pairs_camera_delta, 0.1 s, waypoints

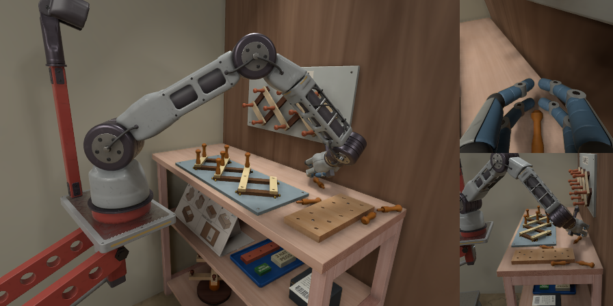R 322 66 996, -9 31 95, 100 0 9, 5, tips 19 -10 147, 18 11 146, -18 11 147, -18 -11 146. Base. Camera 371, 2 -96 -28

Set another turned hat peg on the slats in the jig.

position x=+2 y=+8 z=-17 rotation rx=-0.1 ry=+0.0 rz=+0.0 grip=-1 thumb thumb_x=+0 thumb_y=+0 thumb_z=+0 index index_x=+0 index_y=-1 index_z=+1 middle middle_x=+0 middle_y=+0 middle_z=+0 ring ring_x=+0 ring_y=+0 ring_z=+0 | base forward=+0 left=+0 turn_left=+0.0
